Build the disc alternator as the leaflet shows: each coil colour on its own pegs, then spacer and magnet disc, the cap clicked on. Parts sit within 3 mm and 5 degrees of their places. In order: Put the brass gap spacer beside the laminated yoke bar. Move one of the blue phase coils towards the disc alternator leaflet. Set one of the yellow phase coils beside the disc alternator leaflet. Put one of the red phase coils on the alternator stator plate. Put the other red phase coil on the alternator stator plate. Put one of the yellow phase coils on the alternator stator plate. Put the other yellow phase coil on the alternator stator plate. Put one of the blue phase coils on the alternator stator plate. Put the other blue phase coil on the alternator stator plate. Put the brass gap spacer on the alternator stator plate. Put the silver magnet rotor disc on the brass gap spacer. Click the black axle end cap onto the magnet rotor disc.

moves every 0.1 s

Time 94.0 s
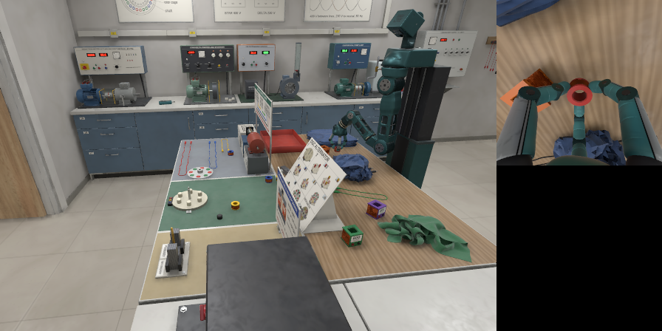C526 R646678686500600500577501436034t500475652i523513652m479512652e692654627

R482468528499494499500t500518492i475486486m526485485
R481468528499494499500t500519491i474486485m527485484
R480468528500495500500i474486485
R480470526500495500500i474486485
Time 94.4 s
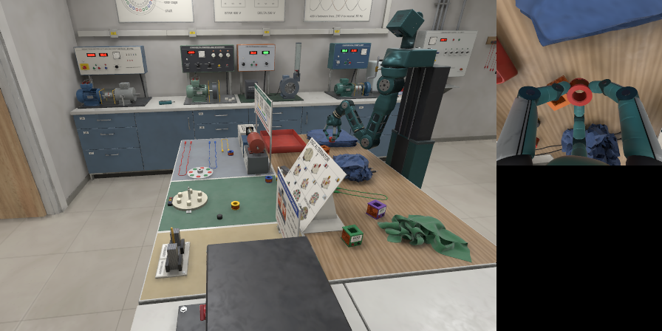C526 R638665697500600500582500442034t500475651i523513652m479512652e679652647

R481473524500496500500
R485480520500497500500
R488486515500498501500
R494492508
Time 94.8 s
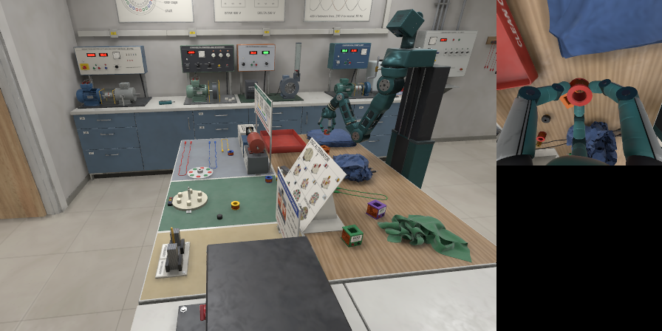C526 R631656706500600500584499446034t500475651i523513652m479512652e670648660

R498497502501499500500
hold
R500500499
hold
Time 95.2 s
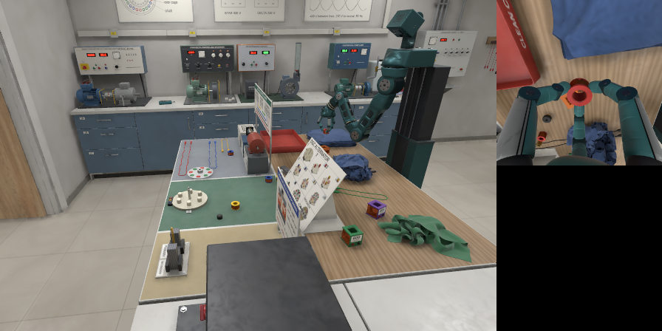C526 R631655706500600500585500447034t500475651i523513652m479512652e670647660

B499500497
B497500492
B494500485
Ri474486486m527486485 B491500479
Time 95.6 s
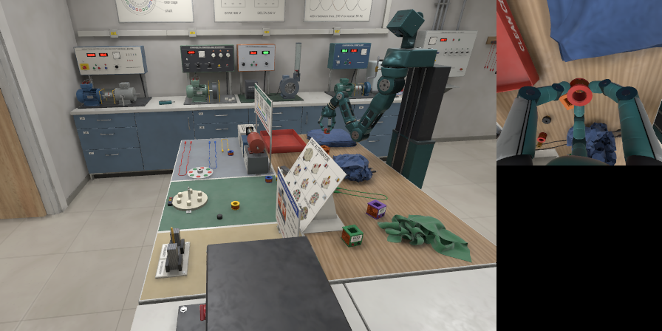C526 R633655708501600500584500445034t500475651i523513652m479512652e671647661

Ri474486486m527486485 B488500472
Ri474486486m527486485 B486500466
R501499501i474486486m527486485 B483501459
Ri474486486m527486485 B481501454
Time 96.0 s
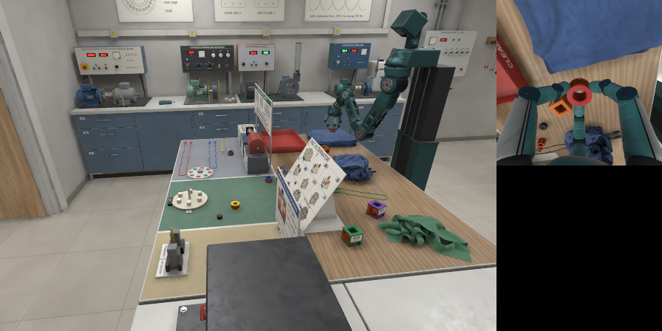C526 R646655715500600500578500438034t500475651i523513652m479512652e680647665

Ri474486486m527486485 B479501449
Ri474486486m527486485 B477501444
R501500499i473486486m527486485 B474501438
Ri473486486m527486485 B472502434
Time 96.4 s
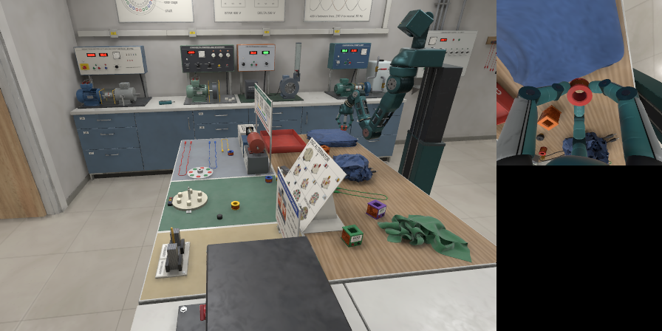C526 R669655725501600500567500426034t500475651i523513652m479512652e694647670

Ri473486486m527486485 B471502429
R501499500i473487485m527486485 B470502426
Ri473487485m527486485 B468502423
R500499500500501500500i473487485m527486485 B466503420
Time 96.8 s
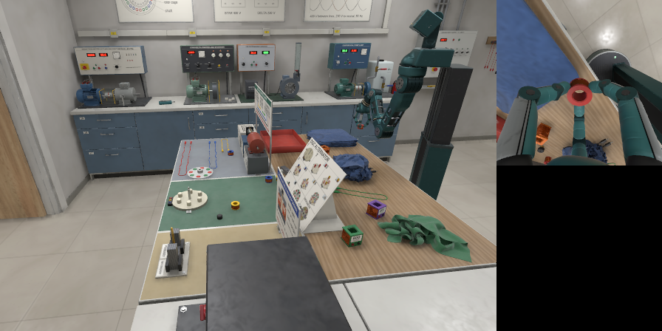C526 R702655732500600500550500413034t500475651i523513652m479512652e715647673

Ri473487485m527486485 B465503416
Ri473487485m527486485 B465503416
Ri473487485m527486485 B464503415
Ri473487485m527486485 B463503413
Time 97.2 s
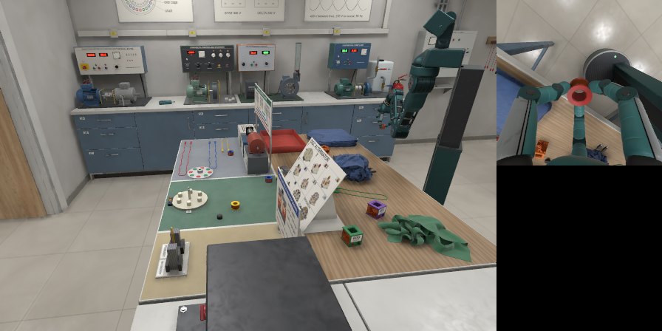C526 R741655730500600500526500404034t500475651i523513652m479512652e739647670

Ri473487485m527486485 B463503412
Ri473487485m527486485 B463503411
Ri473487485m527486485 B463503411
Ri473487485m527486485 B463503412
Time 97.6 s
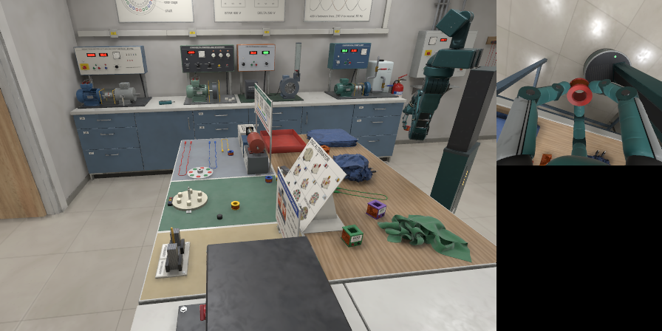C526 R780655719500600500501500400034t500475651i523513652m479512652e762647661

Ri473487485m527486485 B464503413
Ri473487485m527486485 B465503415
Ri473487485m527486485 B466503417
Ri473487485m527486485 B466503420
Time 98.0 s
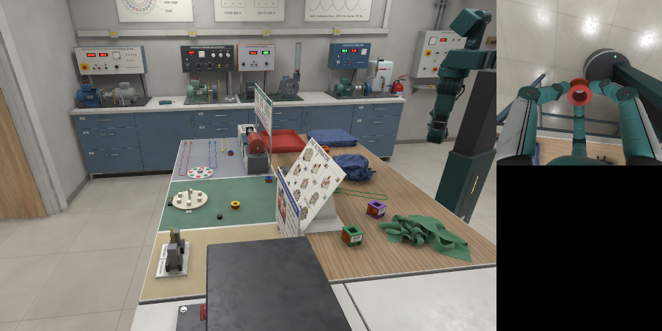C526 R813655699500600500476500403034t500475651i523513652m479512652e782647648

Ri473487485m527486485 B468503424
Ri473487485m527486485 B469503428
Ri473487485m527486485 B471503432
Ri473487485m527487485 B472502436
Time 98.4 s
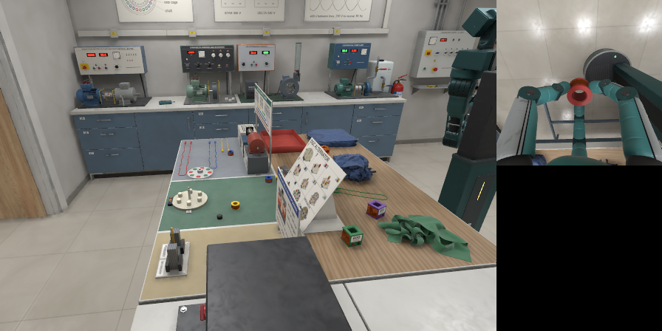C526 R838655675500600500455500410034t500475651i523513652m479512652e796647632

Ri473487485m527487485 B475502441
Ri473487485m527487485 B477502444
Ri473487485m527487485 B479502449
R499500501i473487485m527487485 B481502455
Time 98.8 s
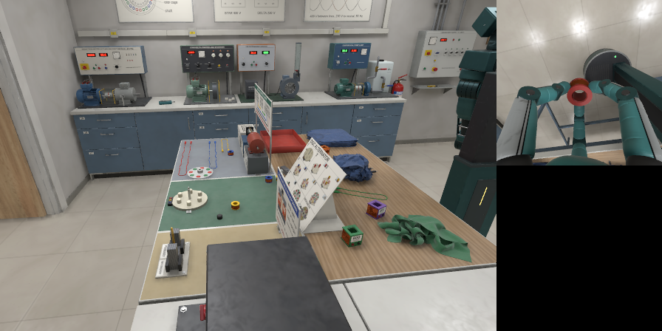C526 R852655653500600500441500419034t500475651i523513652m479512652e804647618

Ri473487485m527487485 B484502461
Ri473487485m527487485 B486501467
R499500501500499500500i473487485m527487485 B489501473
Ri473487485m527487485 B491501479
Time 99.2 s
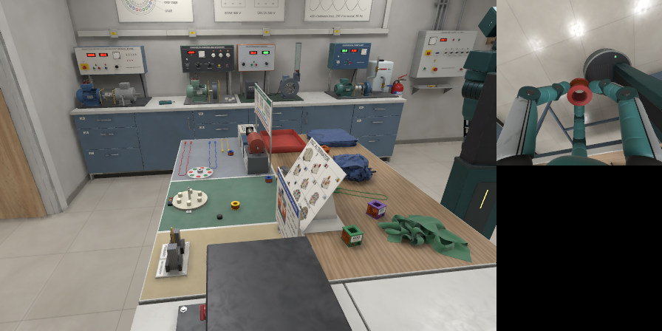C526 R859655639500600500434500425034t500475651i523513652m479512652e807647609

Ri473487485m527487485 B494501483
Ri473487485m527487485 B497501490
Ri473488485m527487485
Ri473488485m527487485
